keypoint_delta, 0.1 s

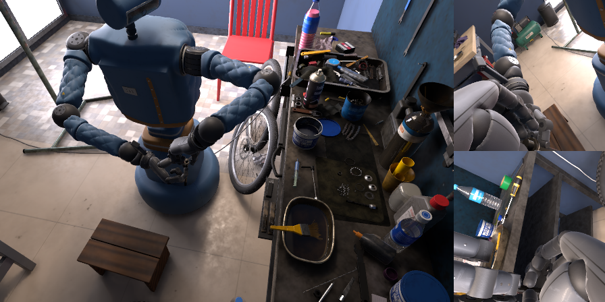R -136 792 592, 97 -4 23, 23 44 -87, 0, tips 18 36 108, 24 52 109, 6 45 63, -14 43 56. L -139 750 593, 0 100 0, 96 0 -27, 24, tips 17 -27 123, 25 -68 125, 6 -67 124, -13 -41 66. Camera 876, 0 76 65, 100 0 0

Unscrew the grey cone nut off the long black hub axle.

R500500500t506515494i499480481m500500500r500500500 L500500499493500479506499522t500499500i500501500m500501500r500500500
